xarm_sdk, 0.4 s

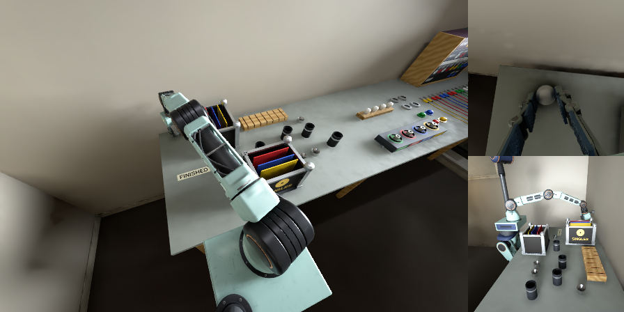R 780 205 32, 29 11 -95, 37 -93 0, 35. Base. Head -20 52. Camera -9 109 698, 58 -21 -79, -34 -94 0
arm.set_servo_cartesian([780.1, 205.0, 31.7, 179.9, -18.4, 21.6])
arm.set_gripper_position(216)
base.move(0.0, 0.0, 0.0)
head.move(-19.9, 52.0)

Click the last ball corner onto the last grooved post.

arm.set_servo_cartesian([780.0, 205.0, 50.9, 179.9, -18.4, 21.6])
arm.set_gripper_position(0)
